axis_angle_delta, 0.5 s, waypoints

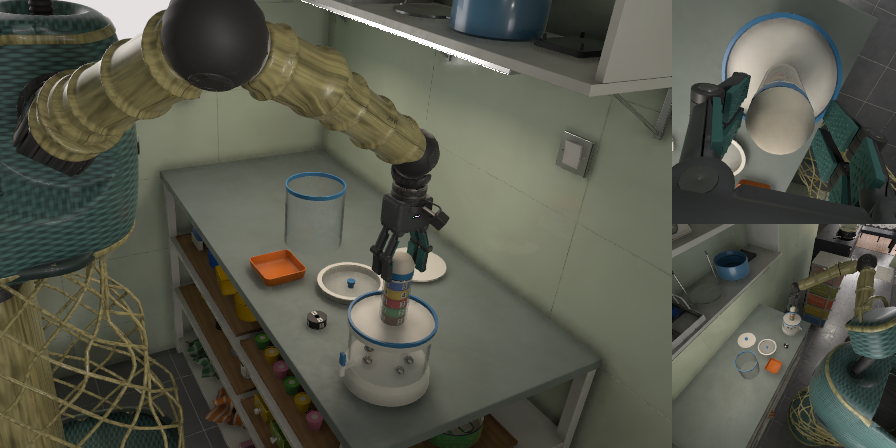R 646 -443 282, 0 0 -100, -98 -21 0, 70. Base. Camera 162 -1319 884, 33 82 -47, 94 -33 7

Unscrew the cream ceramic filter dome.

position: 0.0 0.0 0.0; rotation: 0.00 0.00 -1.00 29.9; gripper: 2.0
base: 0.0 0.0 0.0
